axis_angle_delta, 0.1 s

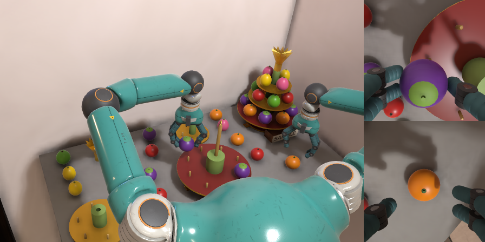R 444 -392 92, 0 1 -100, -73 -69 0, 62, tips 0 -40 146, 12 39 147, -12 39 146. L 501 11 147, 0 0 -100, -38 -93 0, 46, tips 0 32 145, 12 -31 147, -12 -31 147. Base. Camera -392 331 967, 75 -25 -61, -27 -96 6

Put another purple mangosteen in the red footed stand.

right position: 0.0 0.1 0.0; rotation: -0.88 -0.36 -0.32 0.2; gripper: 6.3; thumb: 0.0 0.0 0.0; index: 0.0 0.0 0.0; middle: 0.0 0.0 0.0
left position: -0.1 -1.1 0.2; rotation: -0.98 -0.18 -0.01 0.3; gripper: 3.1; thumb: 0.0 -1.3 -0.3; index: 0.0 1.0 -0.2; middle: 0.0 1.1 -0.2
